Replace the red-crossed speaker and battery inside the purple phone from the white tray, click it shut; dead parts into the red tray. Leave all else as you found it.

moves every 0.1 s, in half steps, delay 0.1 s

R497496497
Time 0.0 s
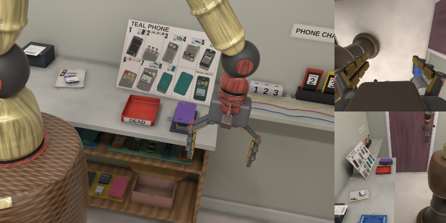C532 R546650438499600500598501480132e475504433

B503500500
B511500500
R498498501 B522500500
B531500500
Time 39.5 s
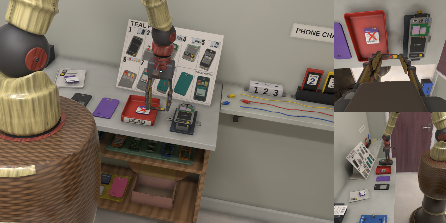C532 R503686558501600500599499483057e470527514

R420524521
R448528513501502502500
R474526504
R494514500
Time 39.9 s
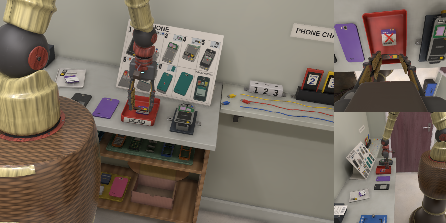C532 R492692561500600500598500482057e466530519

R499504498
hold
hold
R499508498
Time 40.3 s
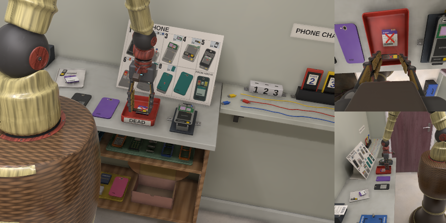C532 R492693561500600500598500482057e466530519

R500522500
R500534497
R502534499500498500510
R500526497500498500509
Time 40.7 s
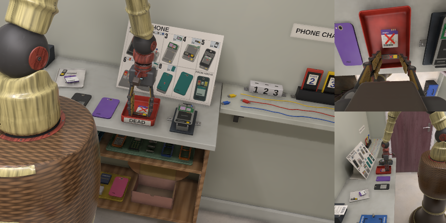C532 R492700562500600500599500483057e468535522

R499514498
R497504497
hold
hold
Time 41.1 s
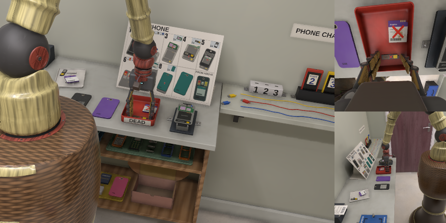C532 R492701561500600500599500483066e468537523

hold
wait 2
R497482500
R494464502500502500494
R480438514501508502500
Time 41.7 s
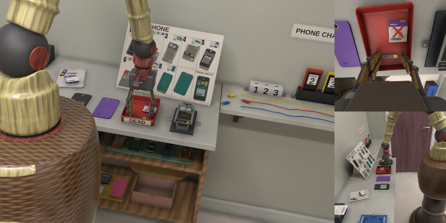C532 R492698562500600500598500483066e467535522

R462424527501516507500
R441434548500526513500
R424456565499536517500
R412482576497540518500
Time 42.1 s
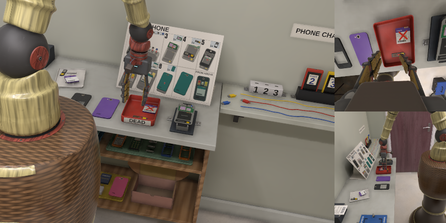C532 R482686570493600501594507466060e461528521

R409492581497542521500
R407498579497542521500
R408496577497542521500
R406496575494542521500
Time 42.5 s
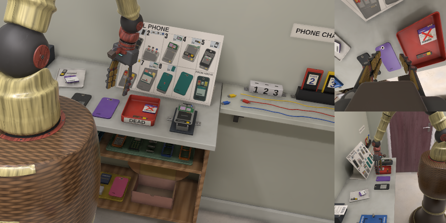C532 R463686587481598501578516440060e454531529

R408496577493542522500
R409498578493540522500
R409500578491540521500
R410498577490540522500
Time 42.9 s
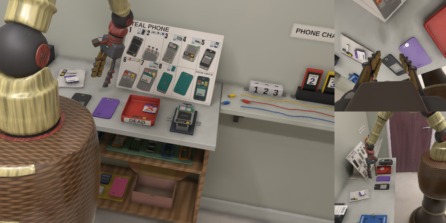C532 R445686604469595502556520419060e448538538

R410498577487540522500
R410496577487540522500
R409498578487540522500
R410496577485540523500
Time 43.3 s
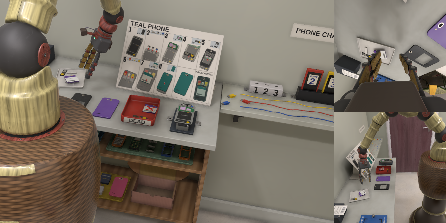C532 R424686622455589504525516405060e443546546

R410498577483538523500
R409500575481536521500
R409506573483534520500
R413518561486530517500
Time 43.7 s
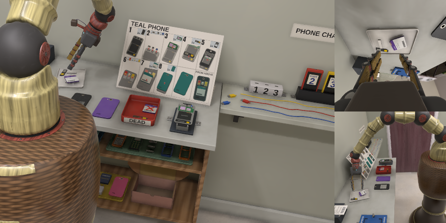C532 R408686636446584504502506400060e436558554

R421530547489524515500
R440534528494514511500
R464528513
R486514502
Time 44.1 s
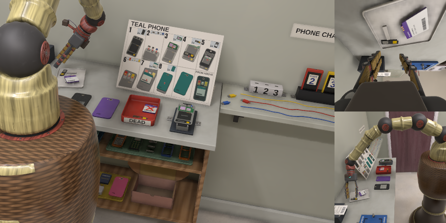C532 R396693643441580505491499400060e431569558

R497502497501502502500
hold
hold
R502498499
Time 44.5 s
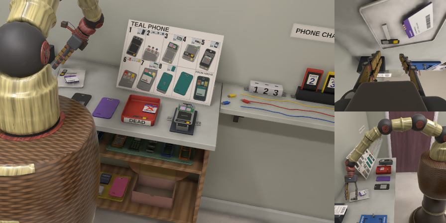C532 R395693643440580506490500400060e431570558

hold
R502496490501500502500
R502498477501500504500
R502500459501500510500
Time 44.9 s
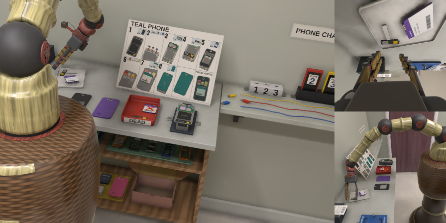C532 R395694642439579506490500400060e432569558

R503504442502500517500
R503508439502500517500
R504514446502500514500
R501516465501500510500
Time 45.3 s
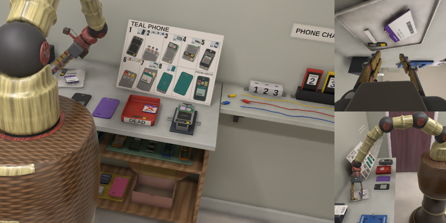C532 R395696631431572507490501400060e435567555

R501516483
R499510496
hold
R505498496
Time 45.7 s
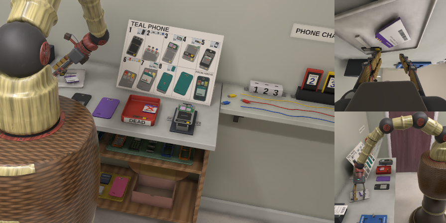C532 R395699630430571507490500400060e436569556

R509498495
R513498494
R516498494
R515498495
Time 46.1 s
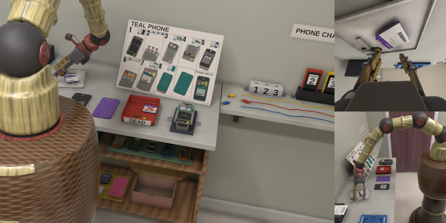C532 R397699629430571507490500400060e437569555

hold
R502492496
R500478497
R499466498502498499500
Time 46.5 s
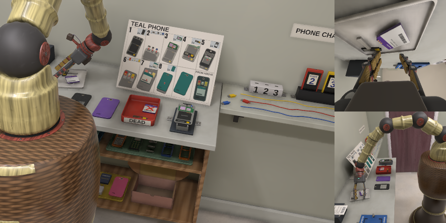C532 R398698629430571507490500400060e438568555

R500462500505494496500
R500472500512484490466
R504484505524470482500
R503492510535454473500
